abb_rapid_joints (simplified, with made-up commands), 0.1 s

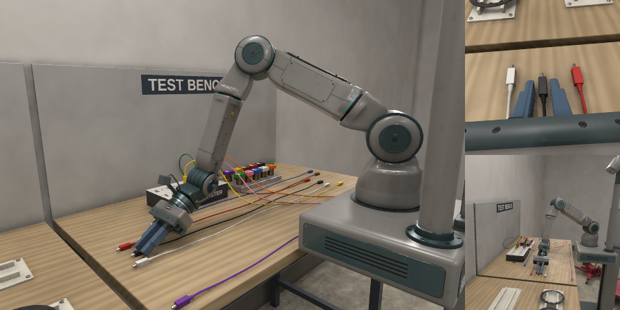R joints -25 55 13 109 113 39 12, 445 453 15, 2 83 -56, 100 -1 1, 21. Torso joints 560. Base. Camera -201 786 377, 70 -69 -20, -70 -71 -1
MoveAbsJ [-24.9,54.7,12.6,109.5,112.8,39.1,12.1], v10, fine, tool0;
g_MoveTo 20.8;
Set_torso [560.5];
Set_base [0.0,0.0,0.0];

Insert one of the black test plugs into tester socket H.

MoveAbsJ [-24.9,55.1,12.6,109.2,112.9,39.1,11.9], v20, fine, tool0;
Set_base [0.1,0.0,0.0];
